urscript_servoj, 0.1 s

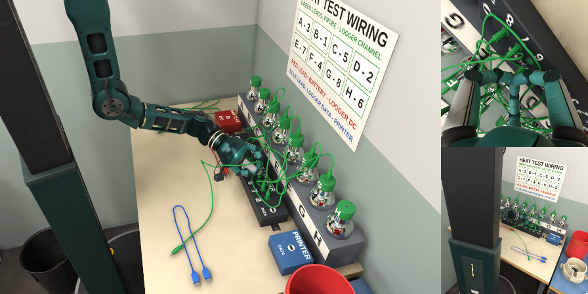R joints 10 -9 74 -88 -58 -26, 414 -201 89, 63 -44 -63, 24 89 -38, 0, tips 0 -10 138, 5 3 135, -9 5 138. Torso joints 837. Base. Camera -55 -745 797, 39 65 -65, 86 -51 1
servoj([0.1710, -0.1484, 1.2952, -1.5403, -1.0044, -0.4521])
rq_move(255)
set_thumb([0.000, -0.010, 0.138])
set_index([0.005, 0.003, 0.135])
set_middle([-0.009, 0.005, 0.138])
set_torso([0.837])
set_base([0.000, 0.000, 0.0000])

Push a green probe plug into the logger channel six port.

servoj([0.1668, -0.1361, 1.2561, -1.5556, -1.0072, -0.4205])
rq_move(244)
set_thumb([0.000, 0.007, 0.124])
set_index([-0.011, -0.006, 0.119])
set_middle([0.012, -0.007, 0.117])
set_base([0.000, 0.000, -0.0002])
